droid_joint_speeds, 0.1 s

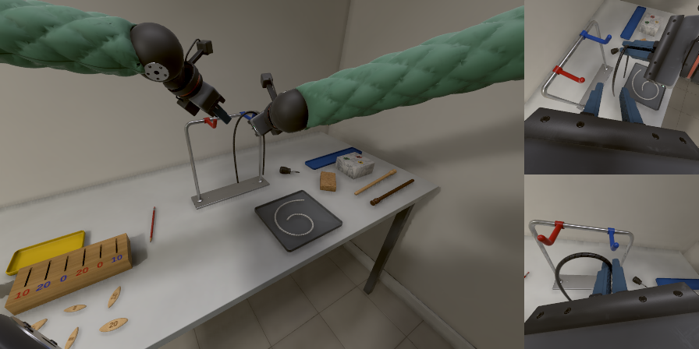R joints 122 10 -111 110 -145 40 -105, 721 305 336, 65 66 -38, 76 -53 38, 5. L joints 4 119 14 137 84 -49 40, 606 360 377, 71 -8 -70, -32 -92 -22, 30. Torso joints 618. Camera 143 42 549, 77 34 -54, 40 -91 0

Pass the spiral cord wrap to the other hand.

[0.17, -0.07, -0.23, -0.28, 0.19, -0.24, -0.38, 1.00, 0.63, -0.19, -0.20, 0.14, 0.34, -0.33, -0.24, 0.73, 0.001]
